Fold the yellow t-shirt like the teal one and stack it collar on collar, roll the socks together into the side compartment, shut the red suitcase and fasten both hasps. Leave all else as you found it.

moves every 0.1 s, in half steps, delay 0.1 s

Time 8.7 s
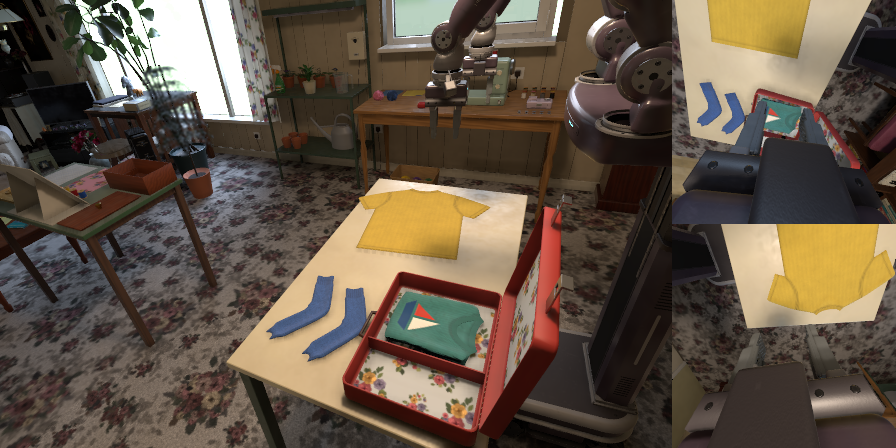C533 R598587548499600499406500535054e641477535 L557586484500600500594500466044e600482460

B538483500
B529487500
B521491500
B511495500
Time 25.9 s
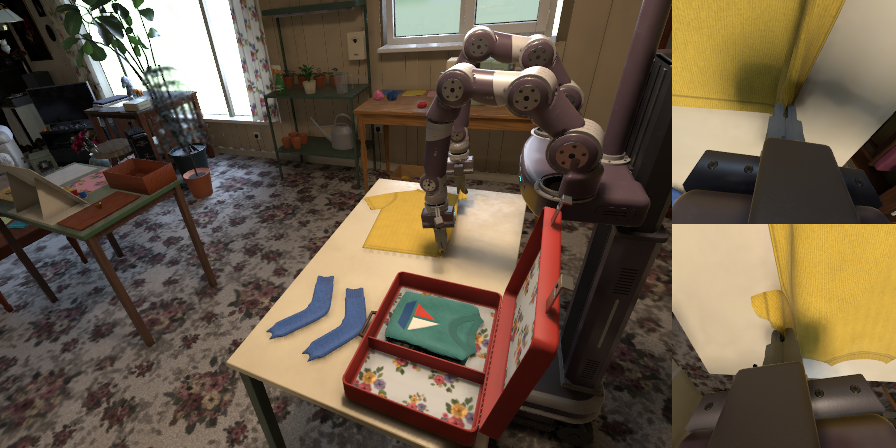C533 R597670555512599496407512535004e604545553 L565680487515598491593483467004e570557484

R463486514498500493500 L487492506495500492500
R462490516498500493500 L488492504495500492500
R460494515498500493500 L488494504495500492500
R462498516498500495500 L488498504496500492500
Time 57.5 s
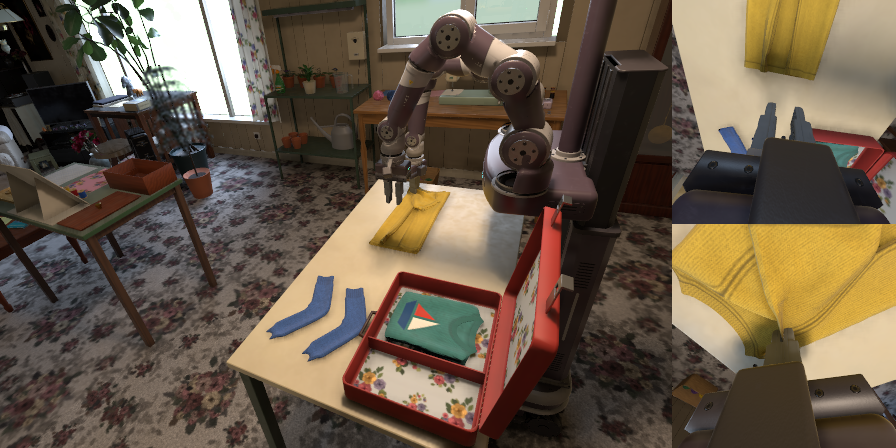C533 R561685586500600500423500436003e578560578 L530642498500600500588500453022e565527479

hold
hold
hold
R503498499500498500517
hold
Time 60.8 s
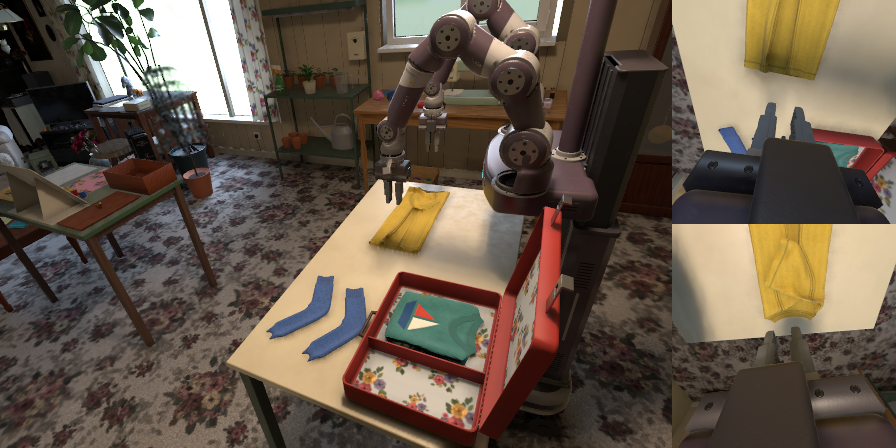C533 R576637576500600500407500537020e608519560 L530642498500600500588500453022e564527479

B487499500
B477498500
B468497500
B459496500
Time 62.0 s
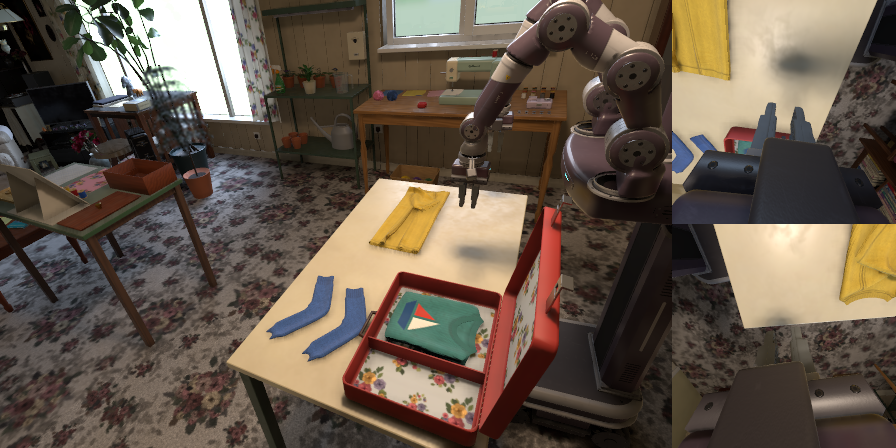C533 R634637558500600500407500537020e666519542 L588642480500600500589500454022e623527461

B430494500
B434494500
B439494500
B444495500
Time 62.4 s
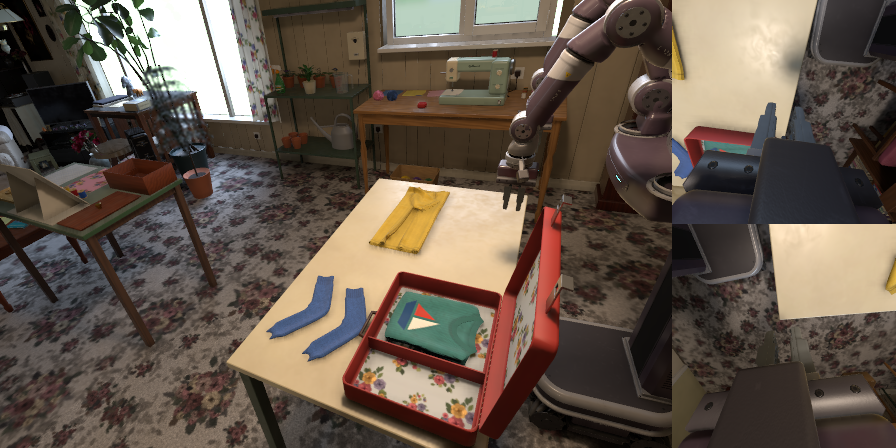C533 R658636551500600500407500537020e686519536 L612641472500600500589501454022e643527454

L498500499498500499500 B452496500
B460496500
B468497501
B477498501
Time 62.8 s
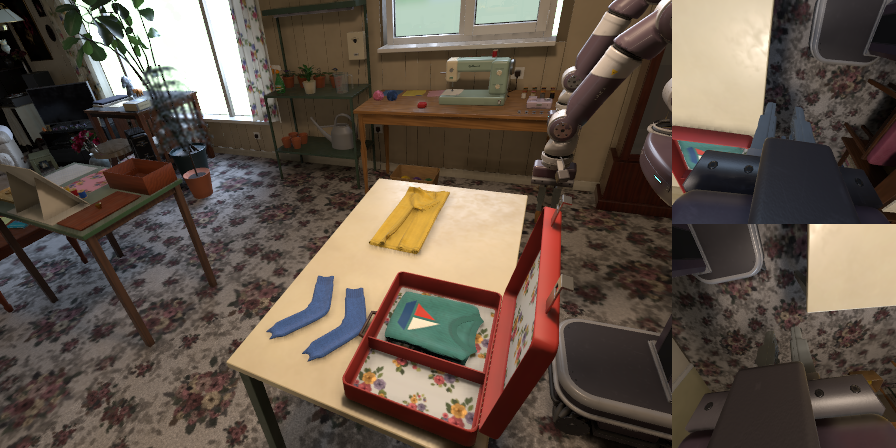C533 R677636545500600500407500537020e707519530 L631641467500600500589500454022e663527449

L497500501 B486499500
B495499500
B500497502
B502492506
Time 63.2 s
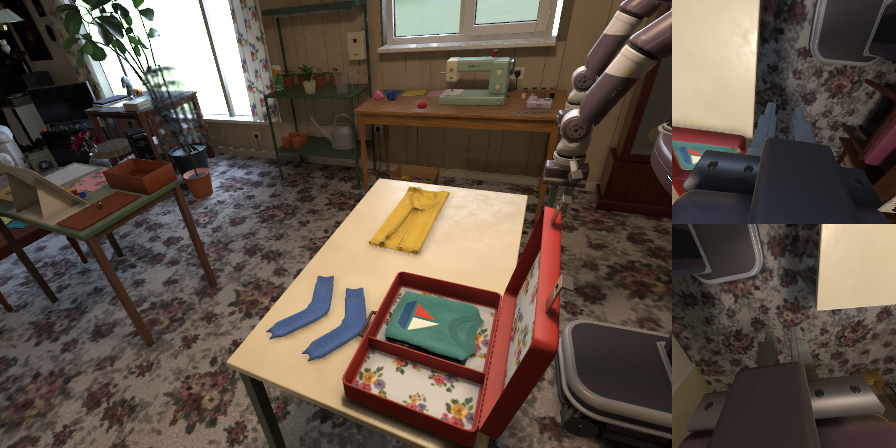C533 R682636543500600500407500537020e713519528 L635641465500600500589500454022e670527447

R499500502 B501487510
B501483513
B501479516
B501474520
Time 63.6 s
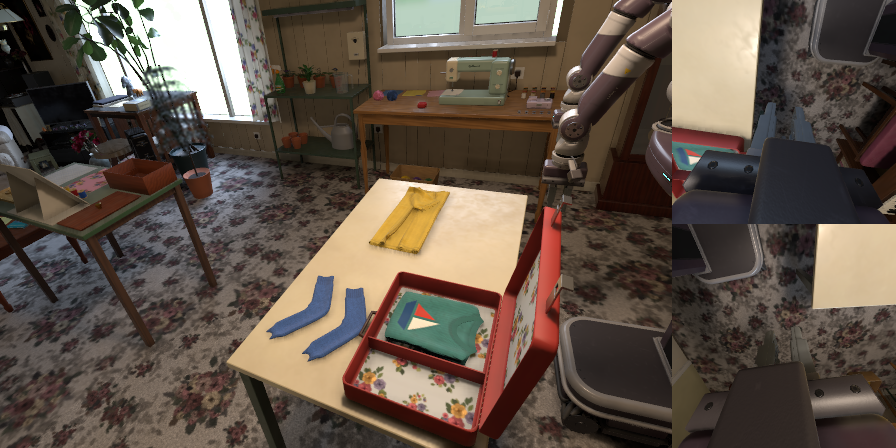C533 R680637548500600500406500533020e712519534 L637642468500600500590500457022e672527451

B501469524
B502465527
B503461530
B504457533
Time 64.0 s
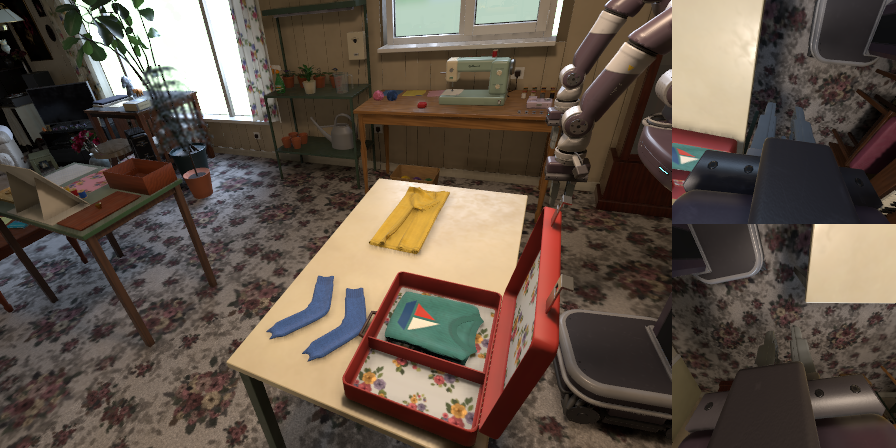C533 R678637557500600500403500526020e711519545 L641642473500600500593500464022e678527459

B504454536
B504450538
B504447541
B504443544
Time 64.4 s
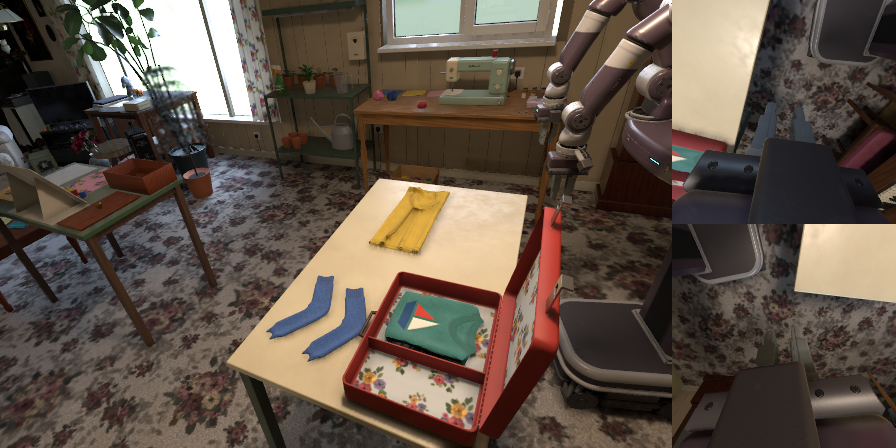C533 R674637569500600500401500515020e708519561 L646642482500600500597500475022e684527472

B505440546
B505436549
B506433551
B506432552
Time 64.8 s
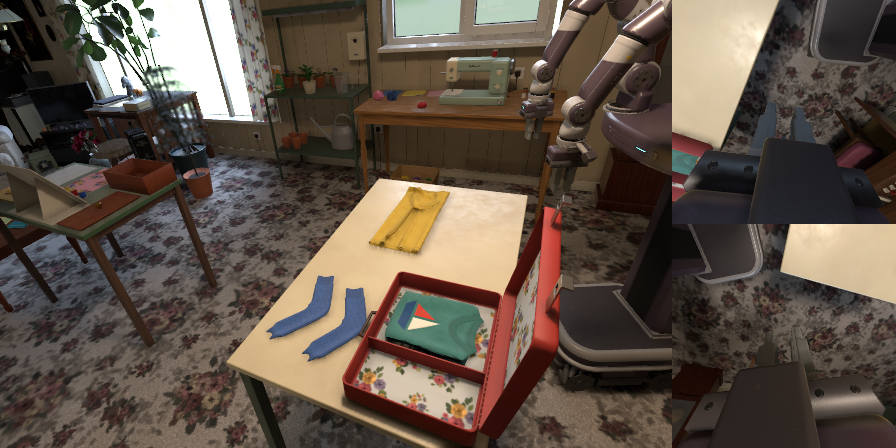C533 R668637582500600500400500503020e704519576 L651642492500600500599500487022e689527485

B507430554
B507428557
B507426558
B507424558
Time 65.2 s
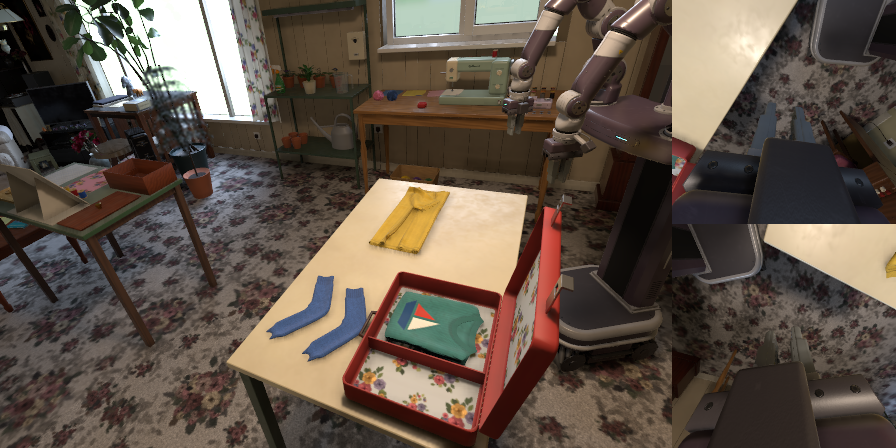C533 R656637599500600500401500485020e691519602 L655642508500600500600500505022e695527510

B507423559
B508422560
B508422560
B508421561
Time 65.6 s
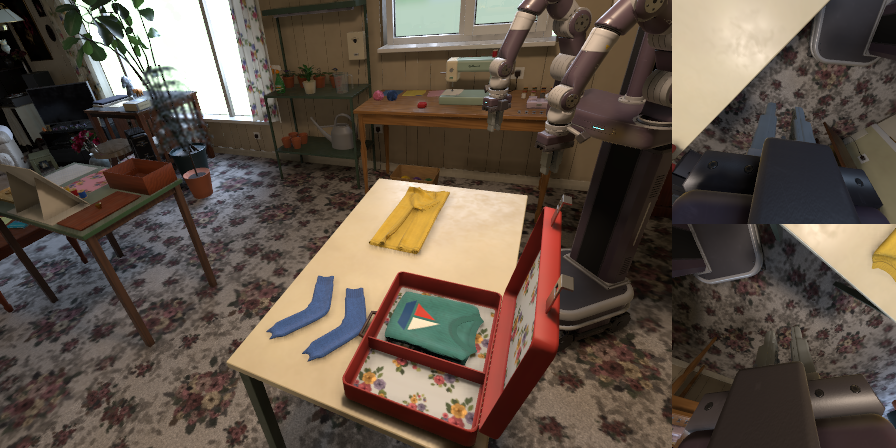C533 R642637614500600500405500468020e676519622 L657641524500600500598500522022e695527532

B508421562
B508422561
B507422560
B507423559
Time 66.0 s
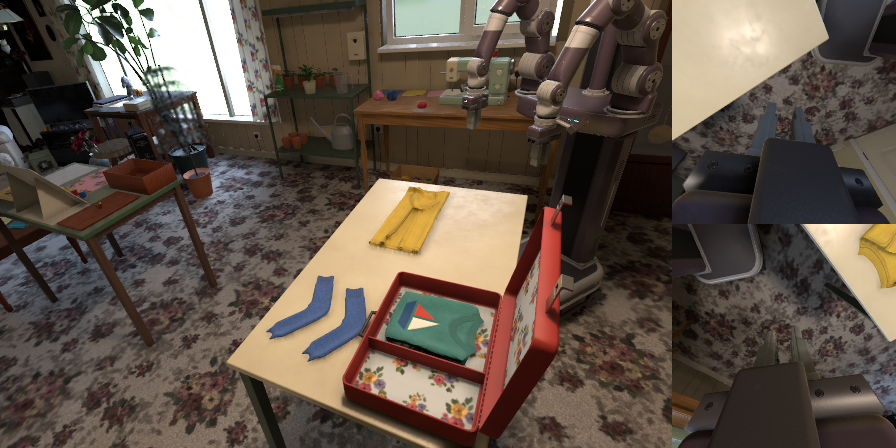C533 R625637626500600500412500452020e657519640 L656642540500600500592500539022e692527555

B507424558
B507425558
B507427557
B507429555
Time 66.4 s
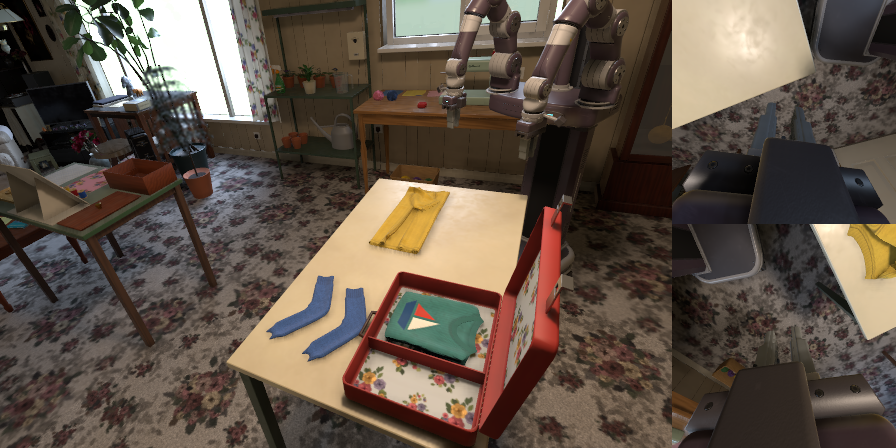C533 R607637635500600500422500438020e636519654 L652641555500600500584500554022e685527576

B506431553
B506433552
B506437549
B506438547
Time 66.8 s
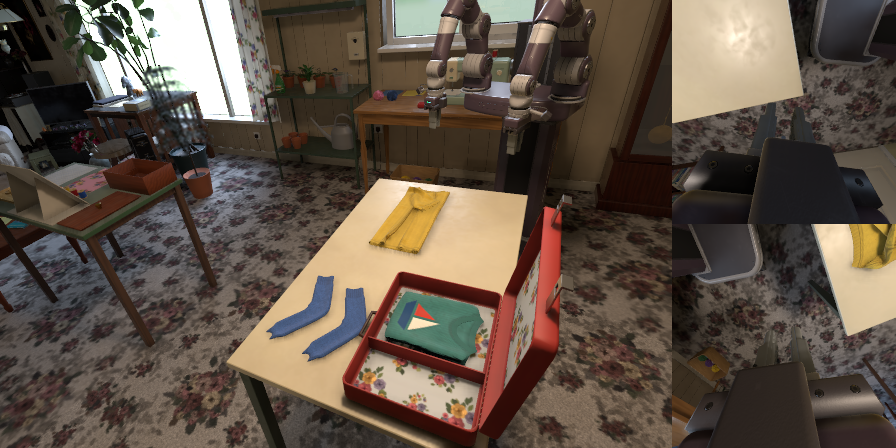C533 R590637640500600500432500427020e616519663 L646641568500600500575500566022e676527593

B505441545
B504445543
B504449540
B504452537
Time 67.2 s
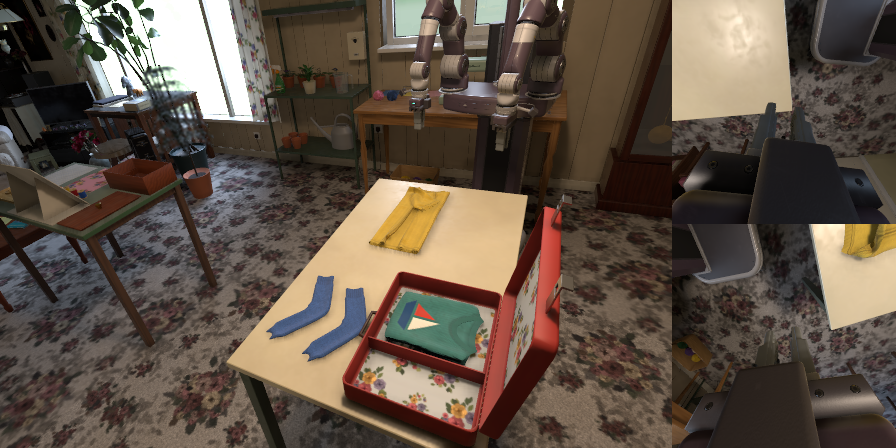C533 R575637642500600500442500419020e598519668 L640642578500600500566500575022e666527607

B503456534
B503459531
B502463528
B502468525
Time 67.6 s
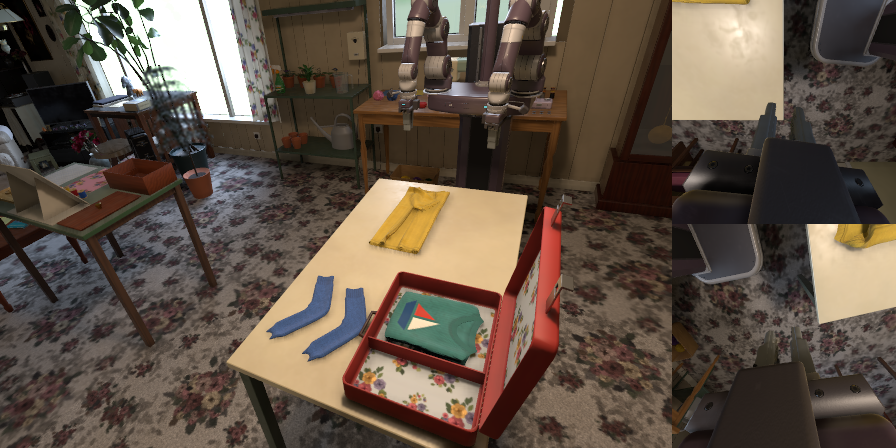C533 R564637642500600500450500414020e584519671 L634642584501600500559500581022e658527616

B502472522
B502476518
B501482514
B500486511
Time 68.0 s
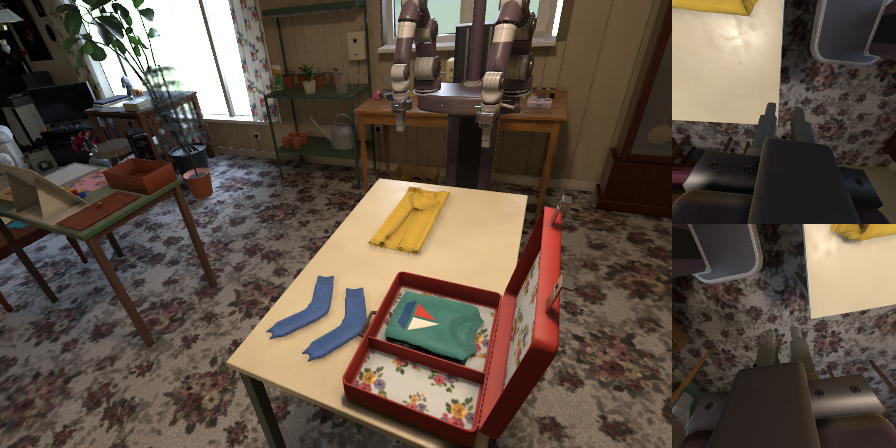C533 R557637642500600500454500411020e576519672 L631642588501600500555500584022e653527621

B500490508
hold
hold
hold
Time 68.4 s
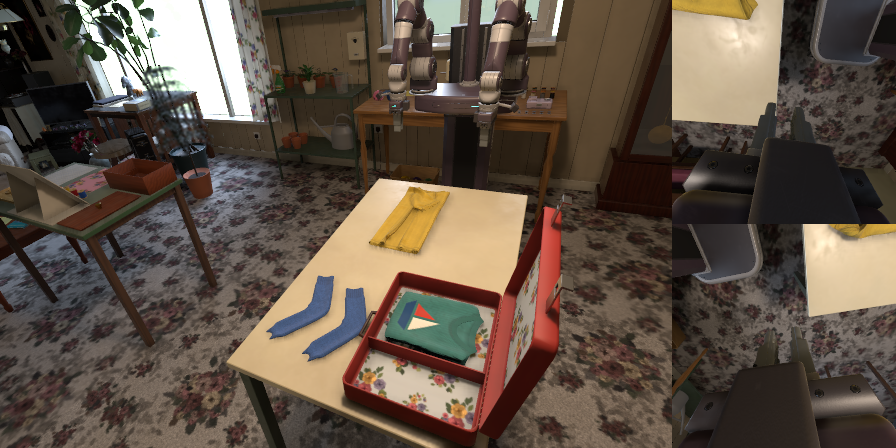C533 R556637642500600500456500410020e574519672 L630641589501600500553500584022e652527622

B501500500
B507500500
B518500500
B530501500
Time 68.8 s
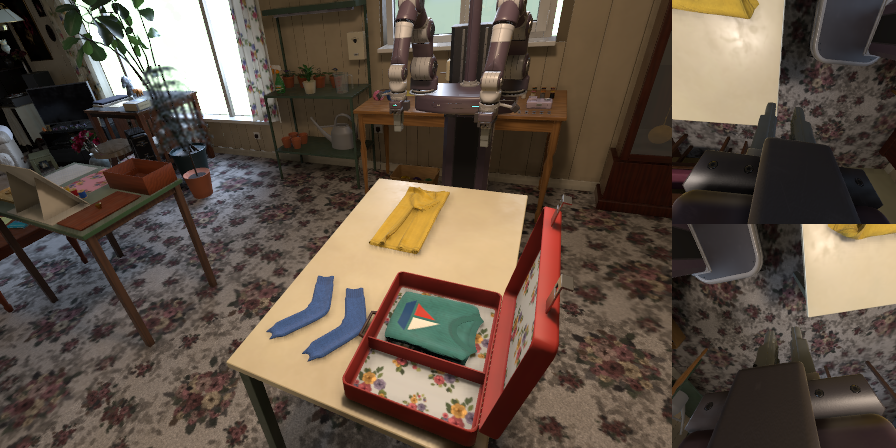C533 R556636641500600500456500410020e574519671 L630641588500600500554500584022e651527621

B541501500
B551502501
B558502501
B563502500
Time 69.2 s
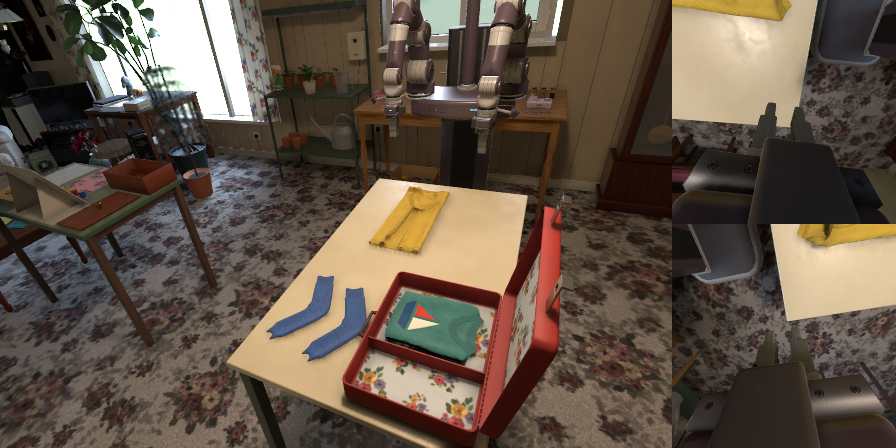C533 R546637621500600500456500410020e564519651 L621641568500600500553500585022e642527601

B564502500
B564502500
B560502501
B554501500
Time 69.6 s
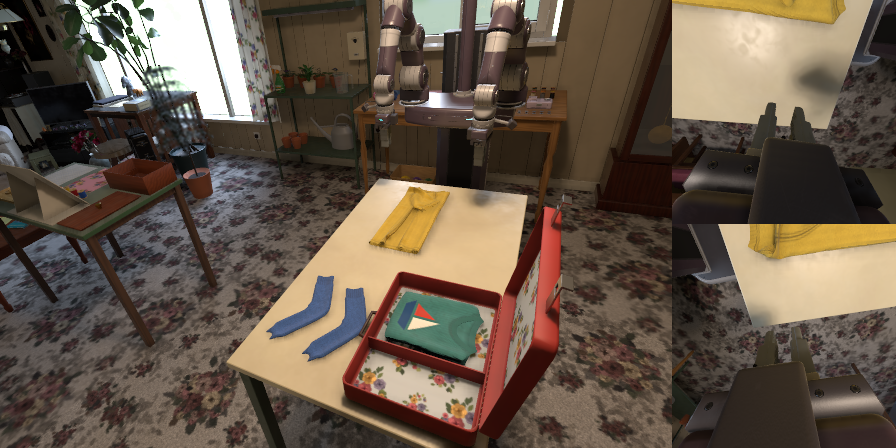C533 R535637596500600501456500410020e553519627 L609642544500600500553500585022e631527577

B546501500
B536501500
B525501501
B513500500
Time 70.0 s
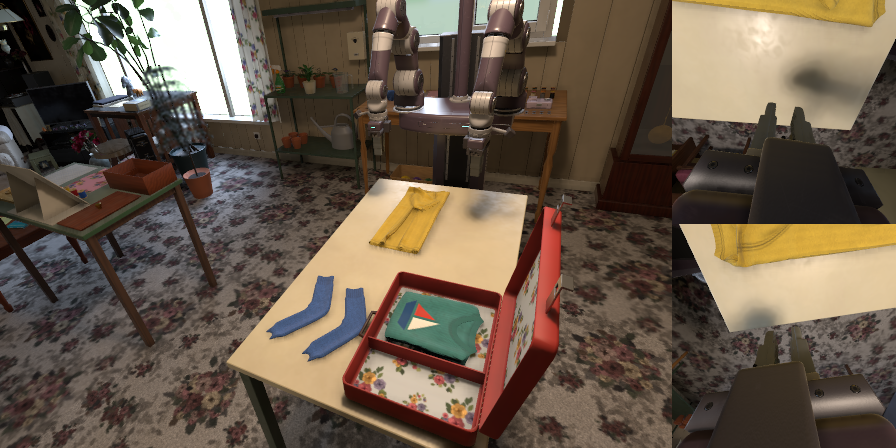C533 R529637583500600501456501410020e548519615 L603642530501600500553500585022e625527565

hold
hold
hold
hold
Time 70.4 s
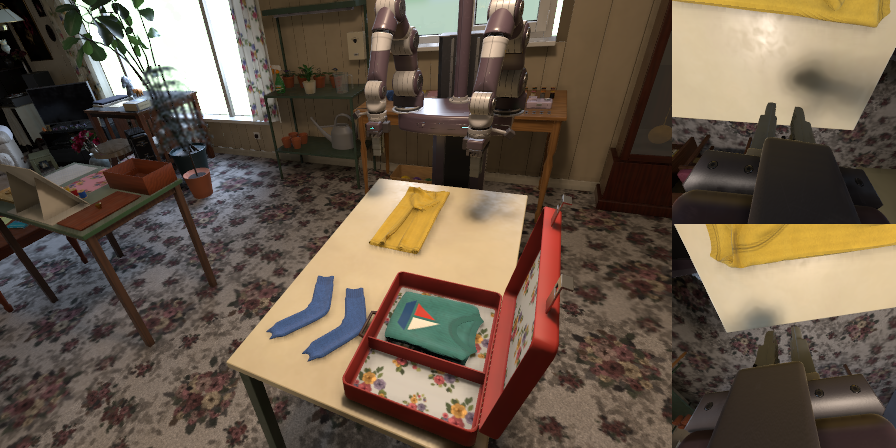C533 R528636582500600500456500410020e546519612 L603641530500600500553500585022e624527562

hold
hold
hold
hold
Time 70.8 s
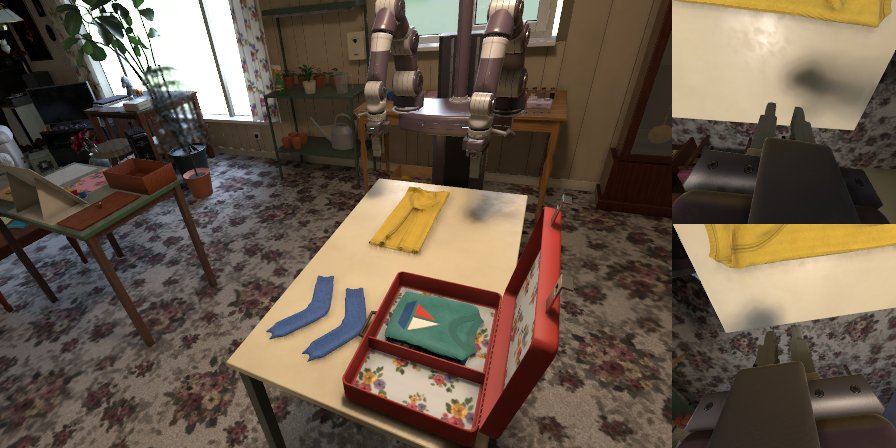C533 R528637581500600500456500410020e546519612 L602642529500600500553500585022e624528562

R517510506500500500520 L498508523500498500518
R533522508 L493518544
R546532513 L488526564500496500500
R552538515 L483528575
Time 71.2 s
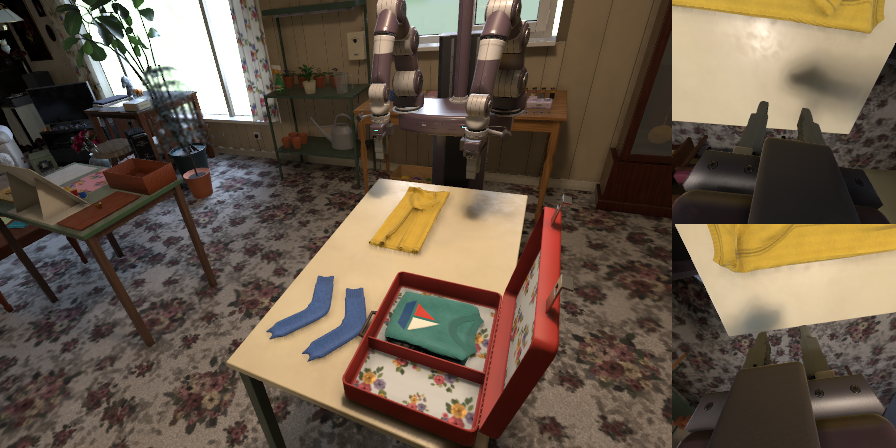C533 R533641583500600501456500410040e547521609 L601645536501600500552500585040e621528564

R562544518 L482534585500496500500
R566546518 L482536591500494500500
R570548519498500499500 L480538595499494502500
R568548518 L481536593501494503500
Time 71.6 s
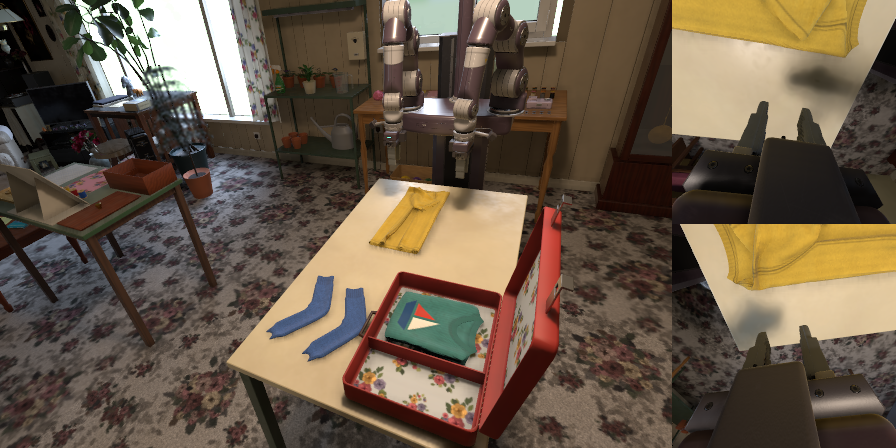C533 R546651586499600501456500410040e551526602 L596653554501600499549500587040e614530571

R565546519 L482536589501494503500
R560542517 L485532582
R550536514498502499500 L487528572502496501500
R540528512 L488522555
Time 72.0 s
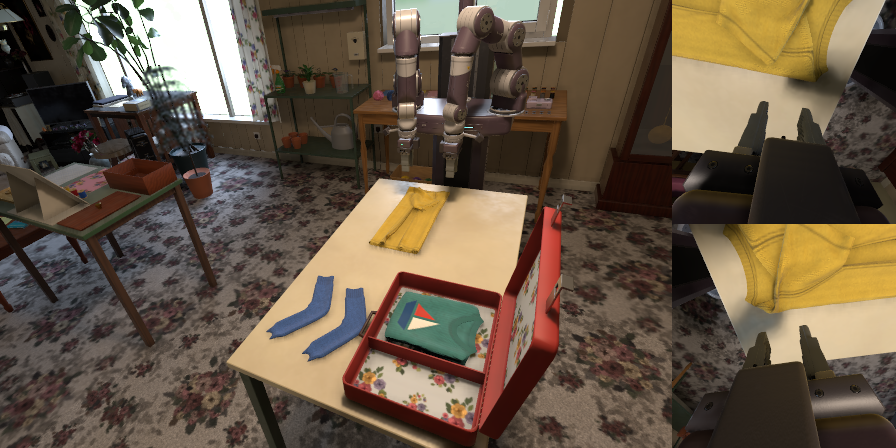C533 R557659589500600500456500410040e557531596 L593659569500600499546501589040e607534576

R523514506 L494512534500498500500
hold
hold
hold
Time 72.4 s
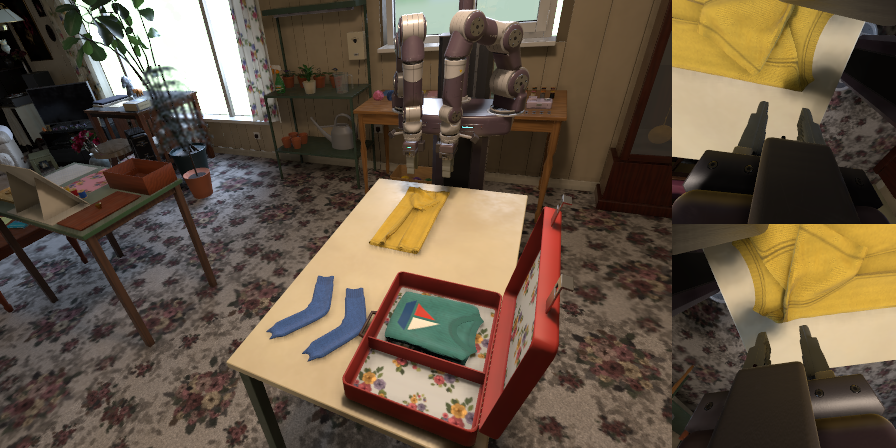C533 R561662590500600500455500411040e561535592 L592662575500600500545500589040e603536581

R500514500500500500504 L497514501500500500504
R500530500 L497530503
R497544501 L497542503
R496548501 L495548502
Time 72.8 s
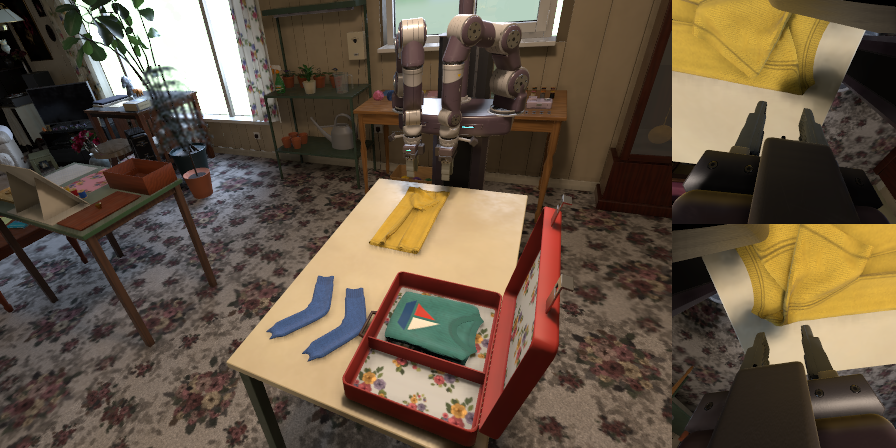C533 R561666590500600500455500411044e560538590 L591666575500600500545500589044e601539580

R496554501 L494554504
R496558501500500500500 L494558504
R495556502 L496556505
R497552503 L496552505
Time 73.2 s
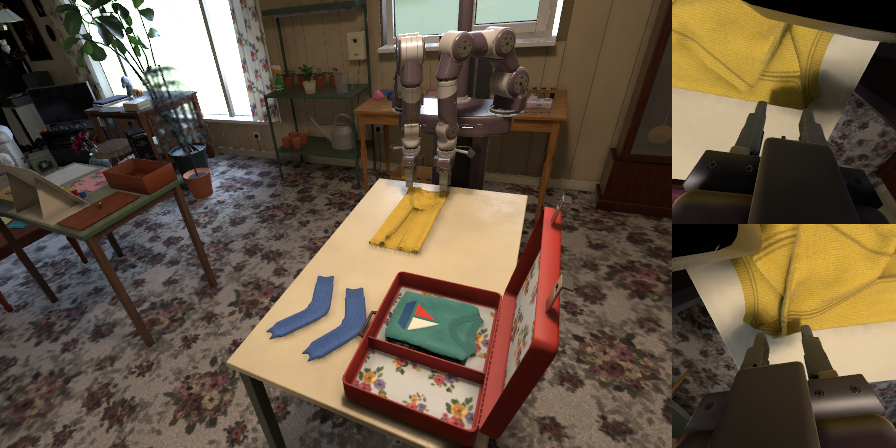C533 R560679590500600500455500411044e558553581 L589679576500600500545500589044e592553578

R497544501 L497542503
R499536502 L499534504
R499518502 L499520502
R501504503
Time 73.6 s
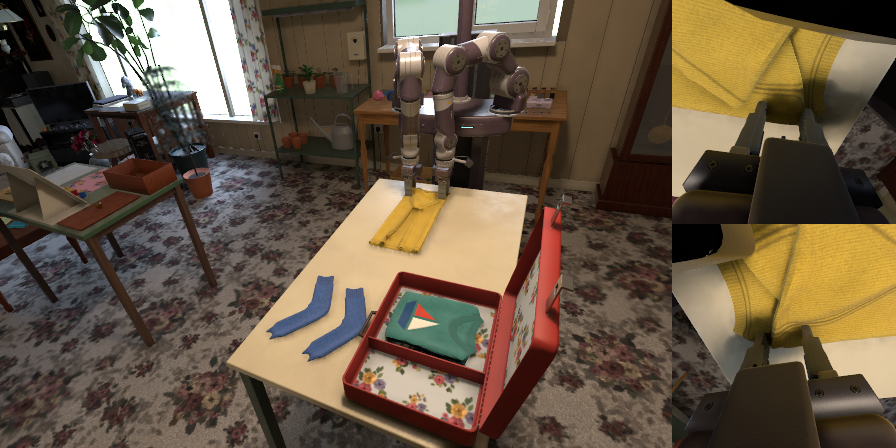C533 R559687590500600500455500411044e557561578 L589687577500600500545500589044e589559577

hold
hold
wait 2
R502500501
R501502503 L501502503
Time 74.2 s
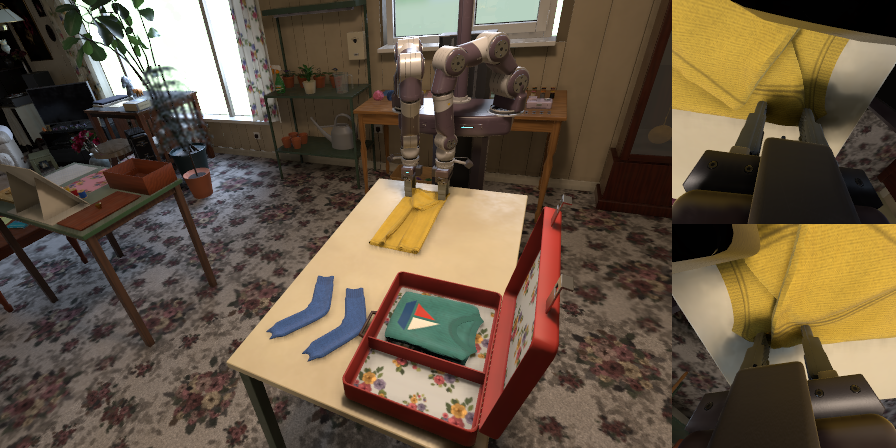C533 R559687590500600500455500411044e557561578 L588687576500600500545500589044e589560577

R501504503 L501504503
R499504502 L502504501
R502504501 L502504501
R502504501
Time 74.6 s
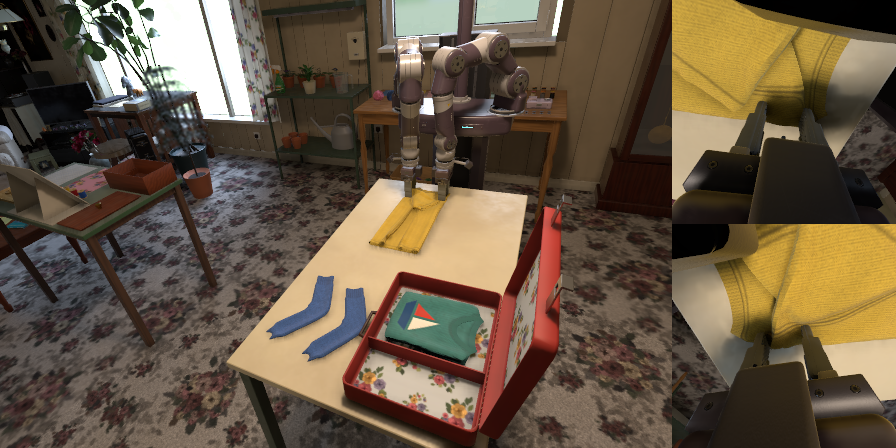C533 R559688590500600500455500411043e557562578 L589688576500600500545500589044e589561577

hold
hold
R501504503502500501500
hold
hold
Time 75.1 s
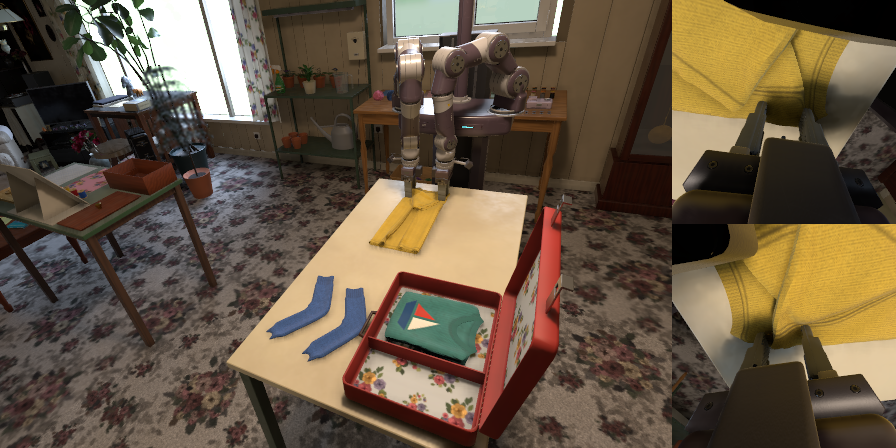C533 R559688590500600500455500411043e557562578 L589688576500600500545500589044e589561577

L502504501
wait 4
R501502503500500500500
R500502500497500501500
R500504500497500503500
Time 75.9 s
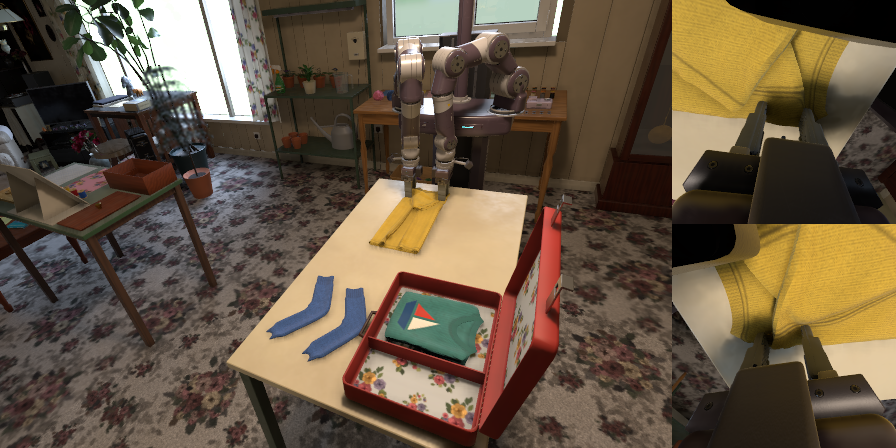C533 R559688590499600499455499411043e557562578 L589688576500600500545500589044e589561577

R500504500497500501500
hold
hold
hold
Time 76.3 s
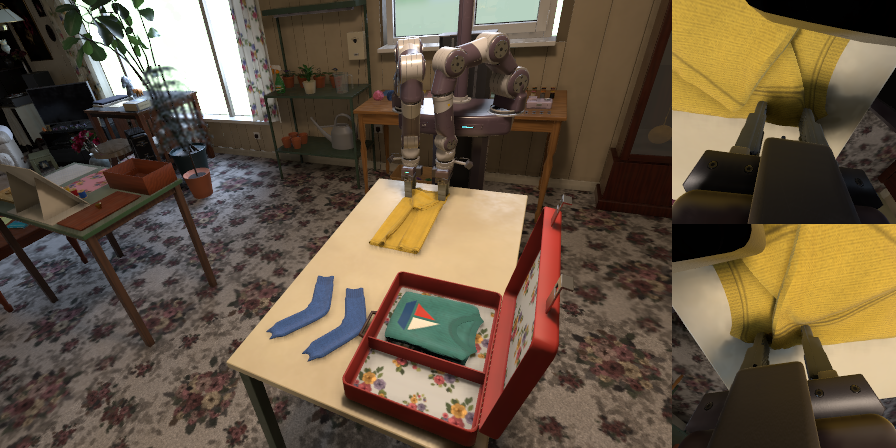C533 R559688590499600497455497411043e558563578 L589688576500600500545500589044e589561577

hold
R500502500500500500492 L502502501500500500492
hold
R500504500 L501504503
R502504501502500501492 L501504503502500501492
hold
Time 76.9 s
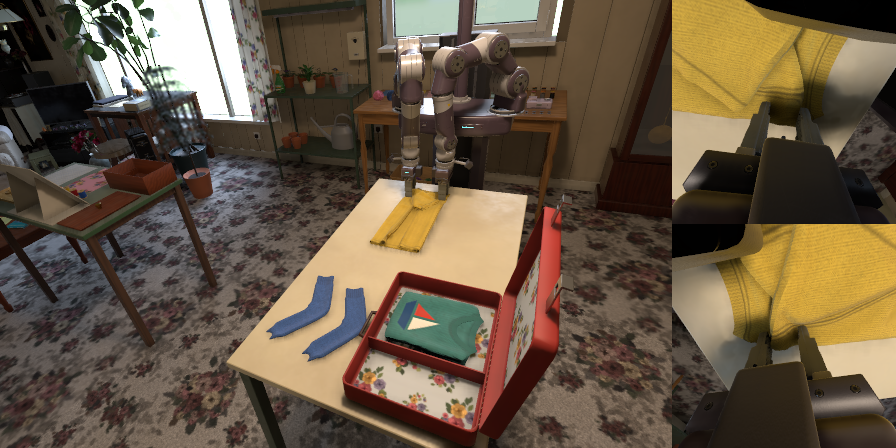C533 R559688590499600497455497411028e558563578 L588688577500600500545500589029e589561577

R501504503500500500492 L502504501500500500492
hold
R501504503500500500492 L502504501500500500492
hold
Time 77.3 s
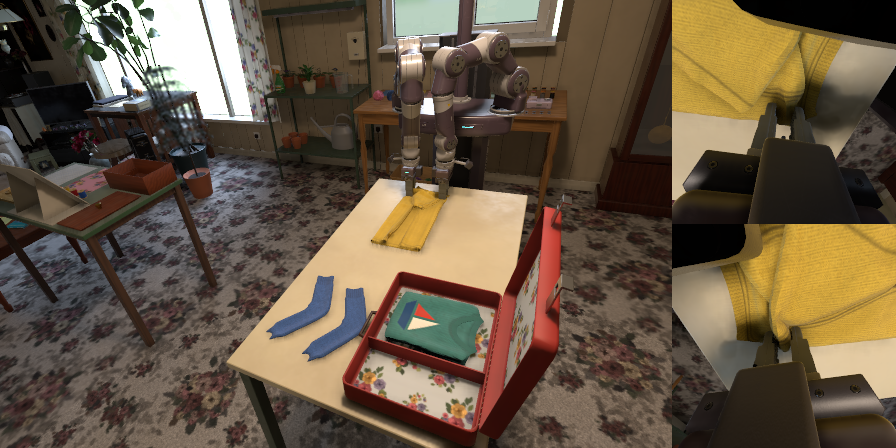C533 R559688590499600497455497411014e558563578 L588688577499600500545500589015e589561577

R501504503502500501494 L502504501501500498494
hold
R499502502502500501497 L502504501500500500497
hold
